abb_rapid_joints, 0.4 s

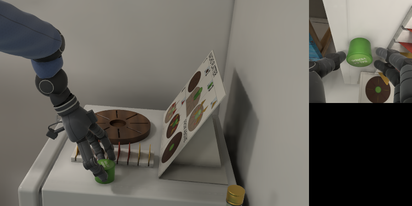R joints 120 41 -125 133 -61 -23 83, 690 -194 43, 49 3 -87, -6 100 0, 63, tips 0 -43 177, 15 42 178, -15 42 178. Torso joints 587. Camera 839 -1066 607, -3 92 -39, 100 6 6
MoveAbsJ [120.2,41.2,-125.4,133.2,-61.2,-22.6,82.6], vmax, fine, tool0;
g_MoveTo 62.9;
Set_thumb [0.0,-43.4,176.6];
Set_index [15.2,42.0,177.8];
Set_middle [-15.2,42.0,177.8];
Set_torso [587.2];

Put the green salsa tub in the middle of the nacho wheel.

MoveAbsJ [120.1,41.1,-125.3,133.2,-61.2,-22.6,82.6], vmax, fine, tool0;
g_MoveTo 54.3;
Set_thumb [0.0,-38.4,176.6];
Set_index [15.2,37.0,177.8];
Set_middle [-15.2,37.0,177.8];
